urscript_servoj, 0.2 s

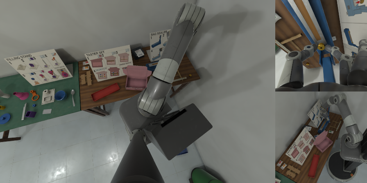R joints 57 54 8 87 -41 47 -1, 410 -520 104, -13 -15 -98, 76 -65 0, 23, tips 0 -24 176, 30 118 163, 0 23 178, -30 116 165. Torso joints 889. Camera -11 128 912, 31 -19 -93, -51 -86 0
servoj([0.9945, 0.9374, 0.1479, 1.5220, -0.7178, 0.8269, -0.0238])
rq_move(217)
set_thumb([0.000, -0.024, 0.176])
set_index([0.030, 0.118, 0.163])
set_middle([0.000, 0.023, 0.178])
set_ring([-0.030, 0.116, 0.165])
set_torso([0.889])

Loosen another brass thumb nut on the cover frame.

servoj([0.9547, 0.9558, 0.1016, 1.4771, -0.6694, 0.8894, 0.1221])
rq_move(246)
set_thumb([0.000, -0.012, 0.172])
set_index([0.030, 0.111, 0.168])
set_middle([0.000, 0.006, 0.172])
set_ring([-0.030, 0.115, 0.165])
